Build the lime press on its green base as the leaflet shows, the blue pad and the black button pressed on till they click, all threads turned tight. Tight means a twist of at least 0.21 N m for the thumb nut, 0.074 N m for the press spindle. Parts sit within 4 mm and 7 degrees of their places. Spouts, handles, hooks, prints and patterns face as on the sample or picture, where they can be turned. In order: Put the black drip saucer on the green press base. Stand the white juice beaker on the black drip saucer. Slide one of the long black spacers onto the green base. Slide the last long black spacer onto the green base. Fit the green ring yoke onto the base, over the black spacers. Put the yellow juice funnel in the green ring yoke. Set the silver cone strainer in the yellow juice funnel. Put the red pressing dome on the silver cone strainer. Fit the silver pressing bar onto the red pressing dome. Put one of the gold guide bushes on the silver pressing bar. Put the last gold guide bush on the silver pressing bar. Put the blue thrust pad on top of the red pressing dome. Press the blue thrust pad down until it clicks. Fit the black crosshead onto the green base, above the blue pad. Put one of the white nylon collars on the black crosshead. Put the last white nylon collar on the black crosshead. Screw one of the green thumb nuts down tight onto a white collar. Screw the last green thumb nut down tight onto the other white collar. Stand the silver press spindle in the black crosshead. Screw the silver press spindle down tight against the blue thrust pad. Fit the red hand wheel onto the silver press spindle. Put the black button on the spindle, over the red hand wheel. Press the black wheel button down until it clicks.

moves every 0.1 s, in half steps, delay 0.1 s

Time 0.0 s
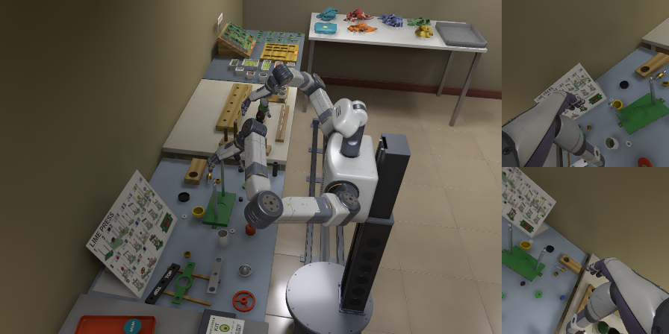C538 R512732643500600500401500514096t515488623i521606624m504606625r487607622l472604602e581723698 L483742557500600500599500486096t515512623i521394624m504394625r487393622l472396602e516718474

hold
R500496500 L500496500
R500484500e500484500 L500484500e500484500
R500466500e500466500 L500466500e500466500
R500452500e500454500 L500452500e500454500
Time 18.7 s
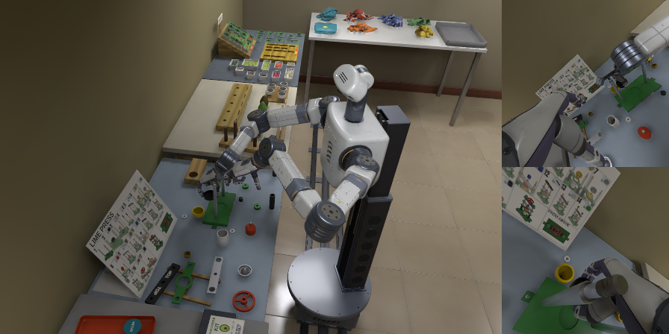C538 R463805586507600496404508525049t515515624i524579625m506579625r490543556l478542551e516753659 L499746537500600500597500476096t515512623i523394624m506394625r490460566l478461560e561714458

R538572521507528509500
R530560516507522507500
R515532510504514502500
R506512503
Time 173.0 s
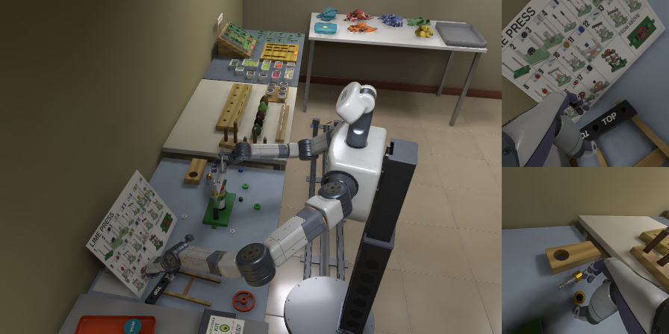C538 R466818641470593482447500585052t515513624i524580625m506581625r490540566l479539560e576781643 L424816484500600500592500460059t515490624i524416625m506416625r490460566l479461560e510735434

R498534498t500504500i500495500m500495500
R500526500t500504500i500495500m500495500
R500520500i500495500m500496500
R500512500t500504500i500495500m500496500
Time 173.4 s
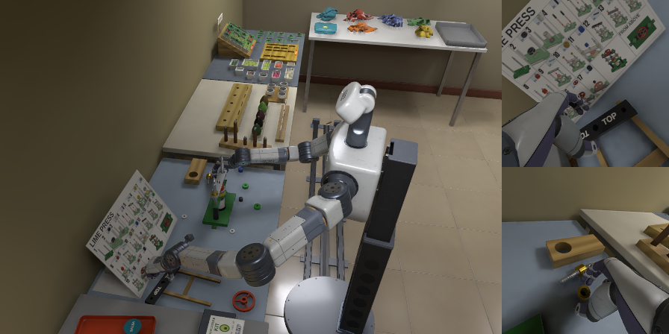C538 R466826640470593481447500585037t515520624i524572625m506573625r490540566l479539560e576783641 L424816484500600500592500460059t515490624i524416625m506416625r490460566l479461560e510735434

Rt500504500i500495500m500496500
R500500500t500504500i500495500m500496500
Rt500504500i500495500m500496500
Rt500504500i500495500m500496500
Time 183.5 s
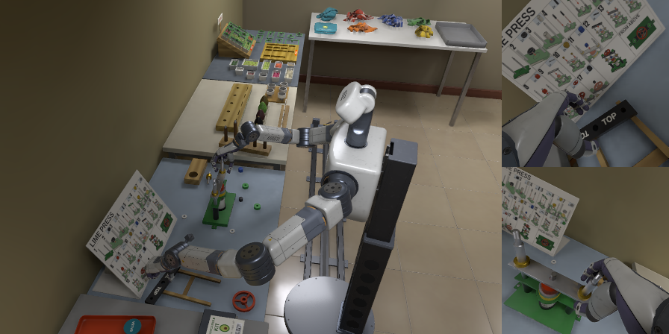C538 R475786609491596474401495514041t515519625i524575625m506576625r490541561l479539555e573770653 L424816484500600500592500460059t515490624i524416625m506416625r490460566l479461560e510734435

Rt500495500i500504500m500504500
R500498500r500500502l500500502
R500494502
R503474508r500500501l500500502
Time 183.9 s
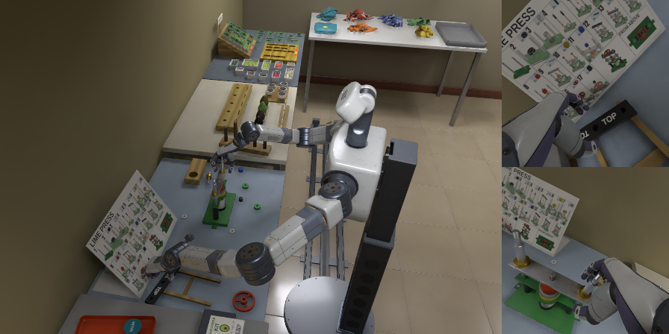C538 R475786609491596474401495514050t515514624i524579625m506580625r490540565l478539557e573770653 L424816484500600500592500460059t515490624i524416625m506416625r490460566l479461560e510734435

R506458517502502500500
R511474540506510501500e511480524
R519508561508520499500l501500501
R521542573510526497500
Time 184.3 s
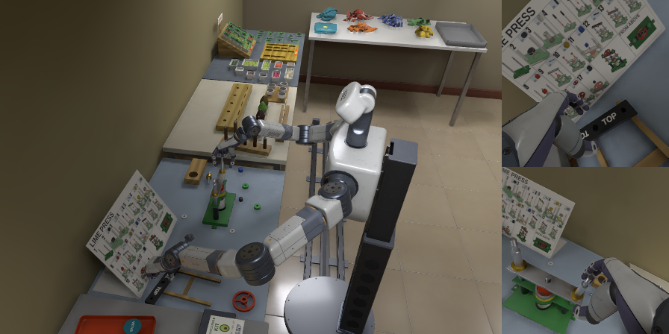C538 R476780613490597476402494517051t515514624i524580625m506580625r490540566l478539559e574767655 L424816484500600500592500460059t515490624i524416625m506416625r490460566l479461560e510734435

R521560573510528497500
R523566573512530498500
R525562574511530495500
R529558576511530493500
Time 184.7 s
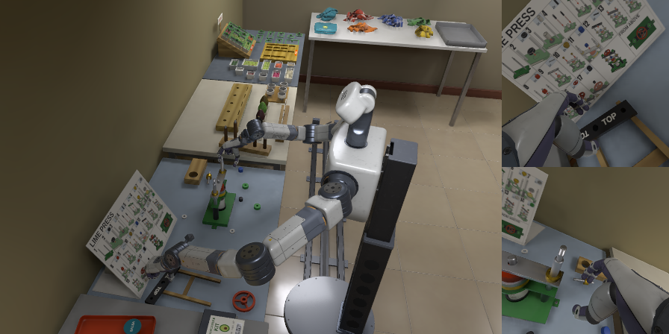C538 R481791629488598486407494536051t515514624i524580625m506580625r490540566l479539560e583769659 L424816484500600500592500460059t515490624i524416625m506416625r490460566l479461560e510734435

R531558578509530491500
R531558578507530491500
R529558578507532489500
R529558578507532489500e518502504
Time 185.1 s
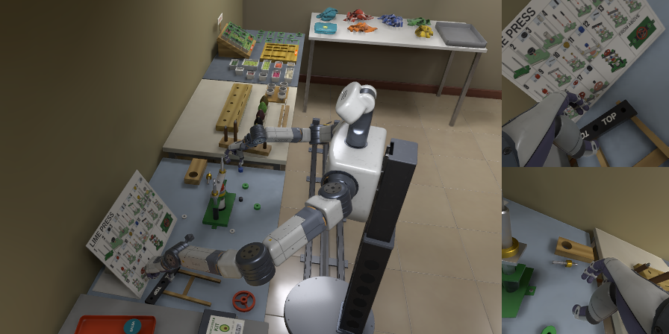C538 R486802643491599493415496552051t515514624i524580625m506580625r490540566l479539560e590771660 L424816484500600500592500460059t515490624i524416625m506416625r490460566l479461560e510734435

R527554574507530491500
R522548563505526491500
R516536548503520492500
R509520527
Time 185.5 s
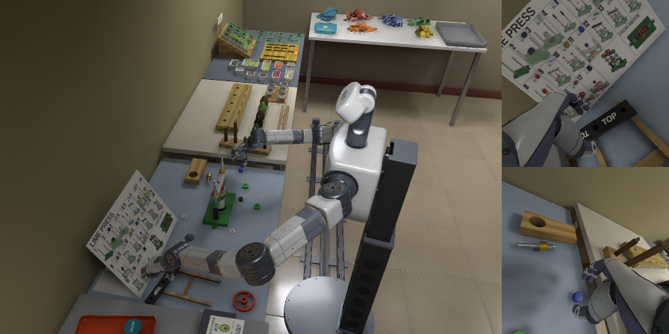C538 R493815661498600499430499571051t515514624i524580625m506580625r490540566l479539560e593772661 L424816484500600500592500460059t515490624i524416625m506416625r490460566l479461560e510734435

hold
R500500500
hold
R500504498t500505500i500495500m500495500
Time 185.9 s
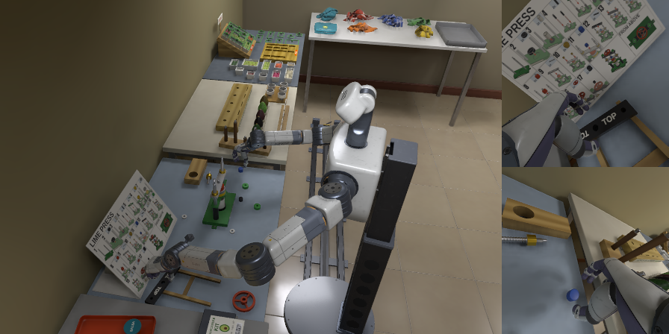C538 R494817664500600500433500574051t515514624i524580625m506580625r490540566l479539560e594772660 L424816484500600500592500460059t515490624i524416625m506416625r490460566l479461560e510734435

R500520500
R500536500500502500500t500505500i500495500m500495500
R500540500t500504500i500495500m500495500
R502534498t500504500i500496500m500495500
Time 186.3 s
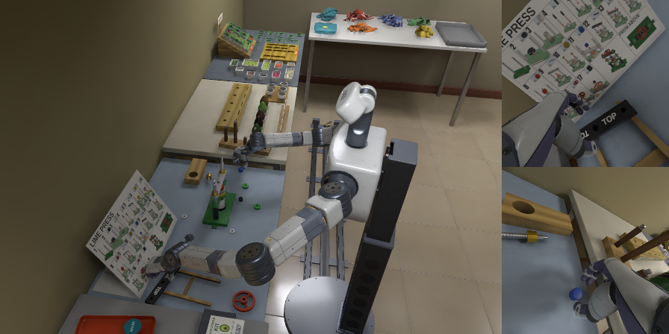C538 R494822664500600500434500575041t515518624i524574625m506574625r490540566l479539560e594773659 L424816484500600500592500460059t515490624i524416625m506416625r490460566l479461560e510734435

R502528500t500504500i500496500m500495500
R500522500t500504500i500496500m500495500
R500514500t500504500i500496500m500495500
Rt500504500i500496500m500495500
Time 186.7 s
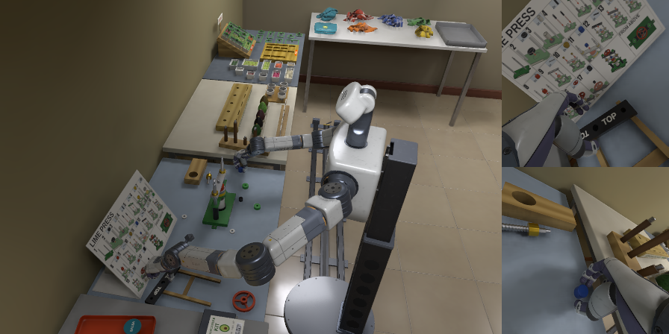C538 R494828664500600500434500575030t515523624i524569625m506568625r490540566l479539560e594775658 L424816484500600500592500460059t515490624i524416625m506416625r490460566l479461560e510734435

Rt500504500i500496500m500495500
Rt500505500i500496500m500495500
Rt500505500i500496500m500495500
Rt499500500i500496500m500499500
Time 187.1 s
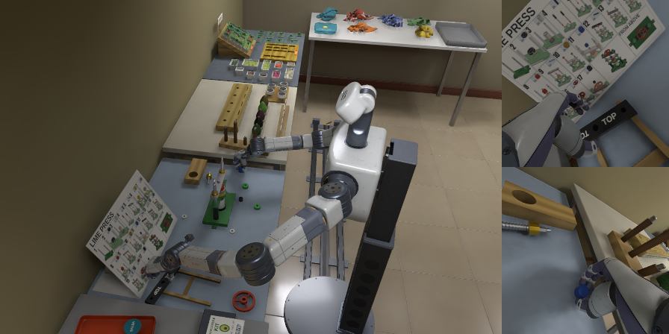C538 R494828664500600500434500575022t515527625i524565625m506563625r490540566l479539560e594775658 L424816484500600500592500460059t515490624i524416625m506416625r490460566l479461560e510734435

Rt500502500i500499500m500499500
Rt500508498i500498499m500497498r500500499l500500499
Rt502515496i499496498m500494497r500500497l500500497
Rt502515496i499495498m500493497
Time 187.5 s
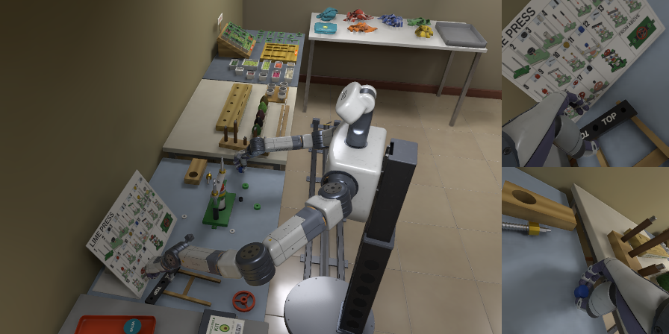C538 R494828664500600500434500575019t515528625i524563625m506562625r490540566l479539559e594775658 L424816484500600500592500460059t515490624i524416625m506416625r490460566l479461560e510734435

Rt501514496i499494498m499493497r500500497l501500497
Rt501514496i499493498m499492497r500500497l501501498
R500496500r500500497l501501498
R500484500r500500497l500500498
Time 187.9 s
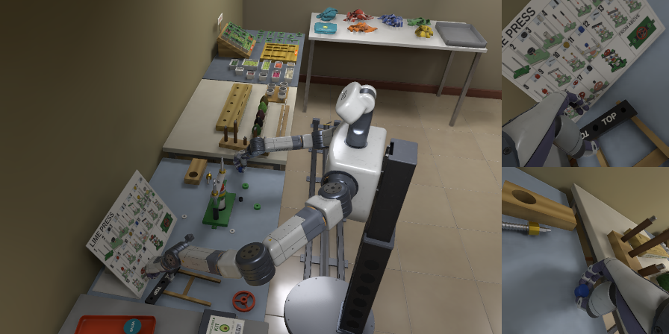C538 R494828664500600500434500575018t515529624i524563625m506561625r490540562l479540555e594775658 L424816484500600500592500460059t515490624i524416625m506416625r490460566l479461560e510734435

R498468500
R498440500r500501497l500500498e496476518
R499416494500498500500
R498410471504490499500t501515496l500501498
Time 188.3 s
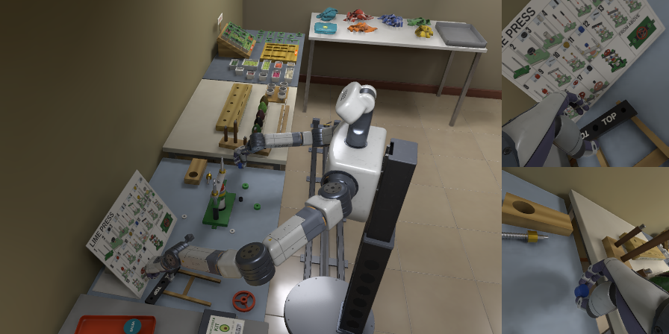C538 R494818664500600500434500575018t515529624i524563625m506561625r491540559l479540553e594773659 L424816484500600500592500460059t515490624i524416625m506416625r490460566l479461560e510734435

R493422443506480497500t501516495i499492498r499501498
R492444418506470497500l500501499
R494464403506464497500r499501499l500501499
R501466397504464499500
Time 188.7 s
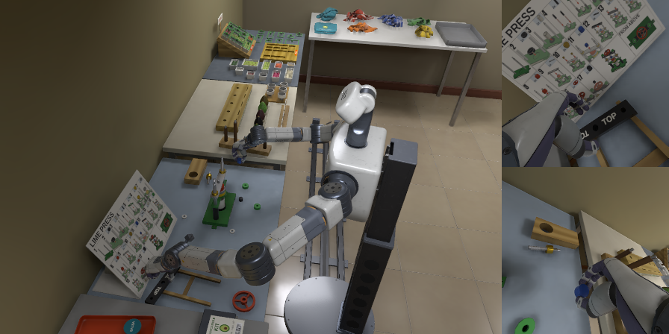C538 R493804651501600504422498563017t515530624i524563625m506561625r490541557l478541552e591769661 L424816484500600500592500460059t515490624i524416625m506416625r490460566l479461560e510734435

R505458398502464498500
R508452402500464496500t501515496m500492497r500502499e474490499
R510450403500464496500
R510448404500464496500
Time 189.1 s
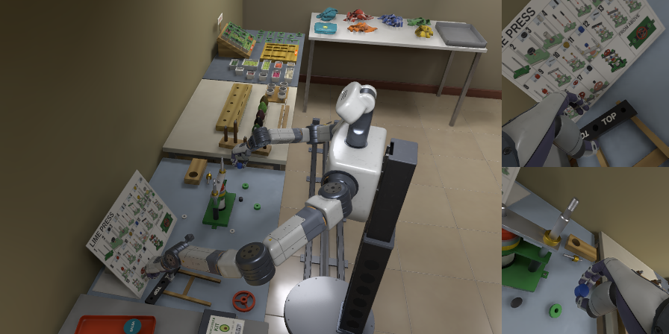C538 R494795630501600507409498541017t516530624i524563625m506561625r490543556l478542551e586769660 L424816484500600500592500460059t515490624i524416625m506416625r490460566l479461560e510734435

R508448404498464498500
R500448405498464498500
R492450406498462498500
R472458414496462498500
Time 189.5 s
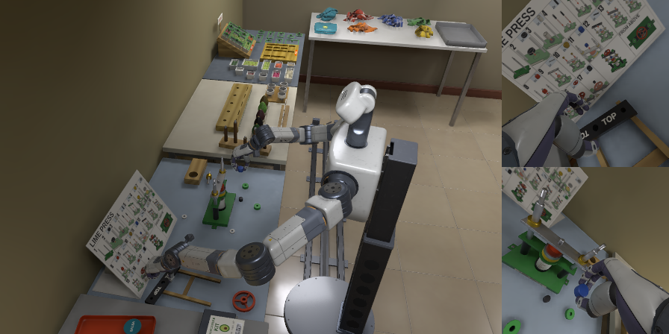C538 R495784610501600507401500515017t515529624i524563625m506560625r490543556l478542551e577768656 L424816484500600500592500460059t515490624i524416625m506416625r490460566l479461560e510734435

R452468419494464499500
R430482435494466499500
R413494451492470501500
R417504472492478501500
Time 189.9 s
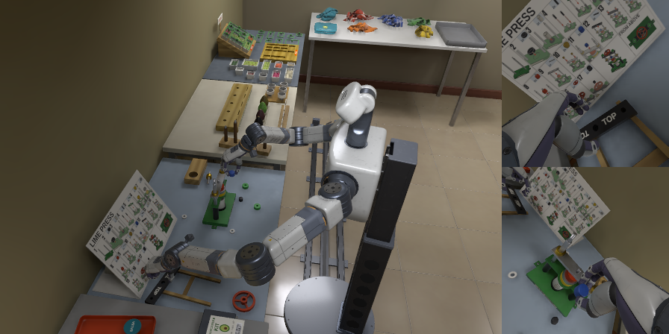C538 R486779596500600505400501492017t515529624i524563625m506560625r490543556l478542551e563765649 L424816484500600500592500460059t515490624i524416625m506416625r490460566l479461560e510734435

R431508485492486501500
R460508497496492501500
hold
hold
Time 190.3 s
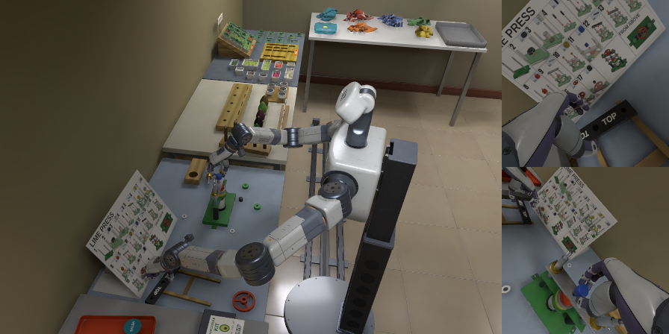C538 R472780591500600500402500479017t515529624i524563625m506560625r490543556l478542551e556764643 L424816484500600500592500460059t515490624i524416625m506416625r490460566l479461560e510734435

hold
R500508502499502506500
R498514502499502510500
R498520502
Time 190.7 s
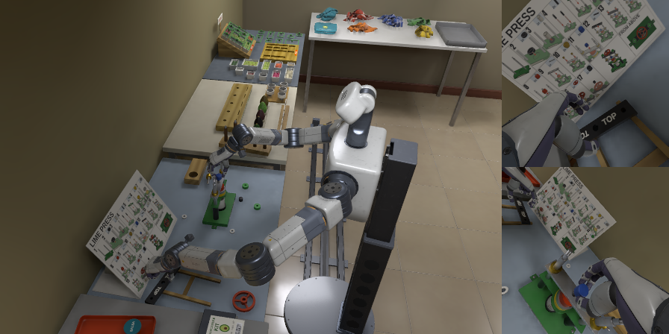C538 R471781592497600500402497480017t515529624i524563625m506560625r490543556l478542551e557764643 L424816484500600500592500460059t515490624i524416625m506416625r490460566l479461560e510734435

R500520502
R500514500
hold
hold
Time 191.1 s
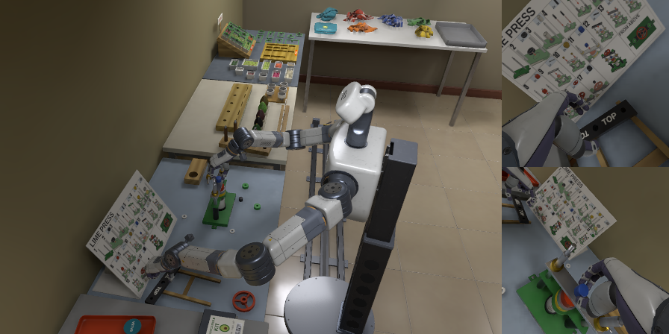C538 R471784592495600500402495480017t515529624i524563625m506560625r490543556l478542551e559767644 L424816484500600500592500460059t515490624i524416625m506416625r490460566l479461560e510734435

hold
R500502500t502523491i498489496m500489495
R500508500t503529489i497486495m500487494
R500514500t503529488i497485495m499486493
R500514500m499486494
R500514500
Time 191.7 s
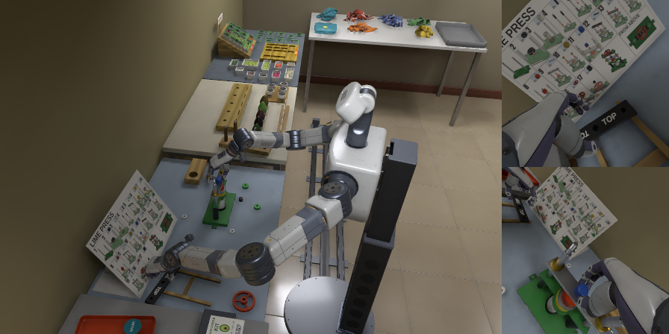C538 R471785592495600500402495480017t516530624i524563625m507561625r490543556l478542551e560767643 L424816484500600500592500460059t515490624i524416625m506416625r490460566l479461560e510734435

R500516500
R500518500
R500518500
R500520500
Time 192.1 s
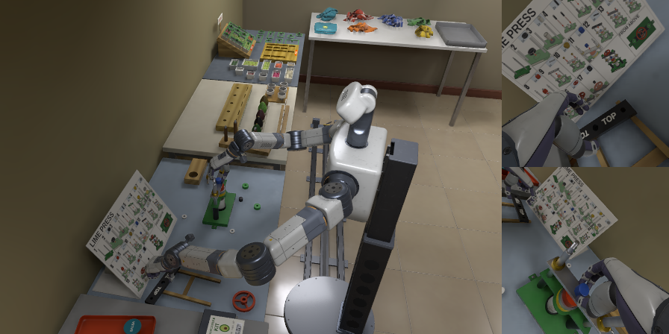C538 R471786592494600499402494480016t516531624i524563625m506561625r490543556l478542551e560768643 L424816484500600500592500460059t515490624i524416625m506416625r490460566l479461560e510734435

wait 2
R500522500t504536484i497481493m499482491
R500528500t504537482i497480492
R500532500t504538482m499481490
R500536502
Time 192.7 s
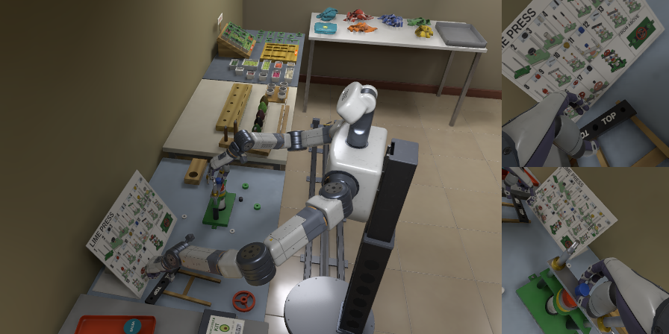C538 R471786591494600499402494480014t515531623i526563625m504559624r490543556l478542551e560768643 L424816484500600500592500460059t515490624i524416625m506416625r490460566l479461560e510734435

R498536502
R498538502m505487493
R496540501
R496542500
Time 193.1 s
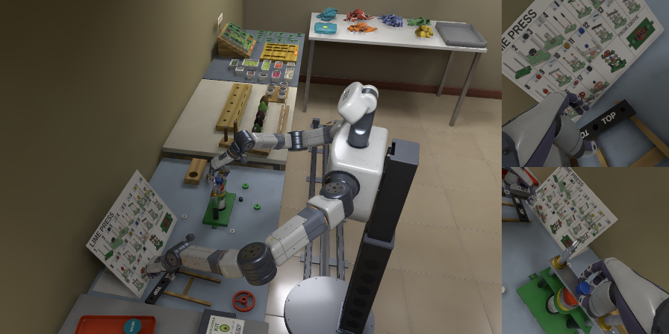C538 R472787592493600499402494481011t516534622i528565625m504555623r490543556l478542551e561769643 L425816484500600500592500460059t515490624i524416625m506416625r490460566l479461560e510734435

R499542496
R501544494
R501544494
hold
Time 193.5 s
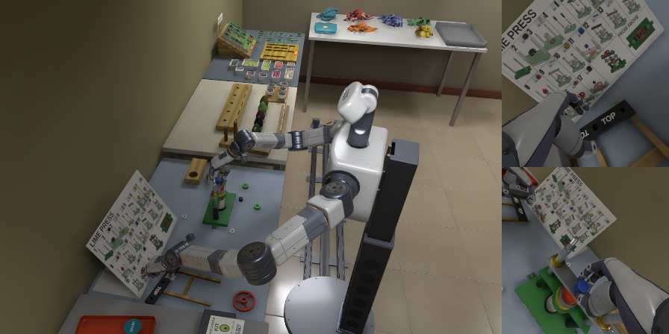C538 R472787593493600499402493481011t519535622i529567626m507555623r490543556l478542551e561769644 L425816484500600500592500460059t515490624i524416625m506416625r490460566l479461560e510734435

hold
R501542492t500518494i495488497m499493497
R499540492t499500500i500499500m499500500
Rt500497500i500502500m500502500
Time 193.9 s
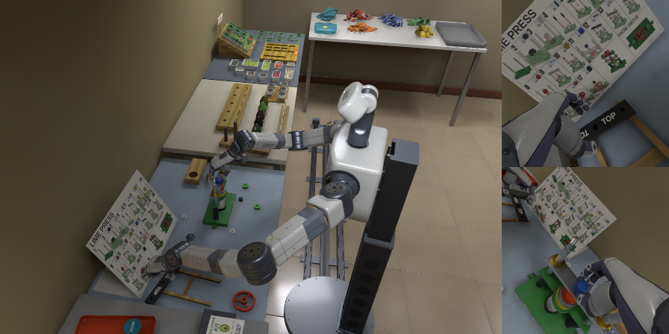C538 R472787593493600499402493481011t519535622i529567626m506555623r490543556l478542551e561769644 L425816484500600500592500460059t515490624i524416625m506416625r490460566l479461560e510734435

R499540494t500495500i501504500m501505500
Rt499489502i500510500m502514501r500499502l500499501
R501534494501498494500t498485503i497511500m501518502r500496503l501497503
R499514496501500490500t497482504i497511501m500518502r500499505l501498505
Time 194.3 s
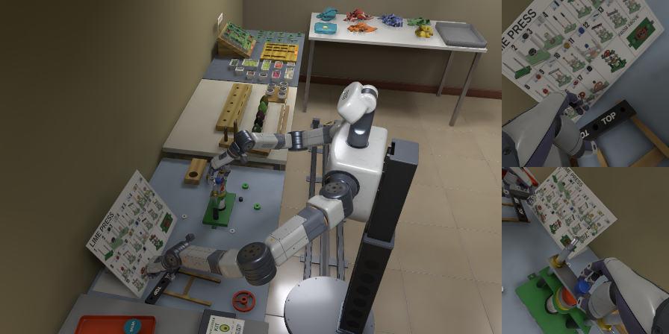C538 R472787592493600499402493480019t517533621i529570625m507565624r490542557l478541551e561769644 L425816484500600500592500460059t515490624i524416625m506416625r490460566l479461560e510734435

R498494498499500490500t498479504i495508500m499507501r500499504
R498482500494500503500t498480503i497498500m499500500r500501505l500500502
R500470500487500521500t500497501i498495500m500497500r500499505l500500502
R506474501484502528500t500505500m500497500
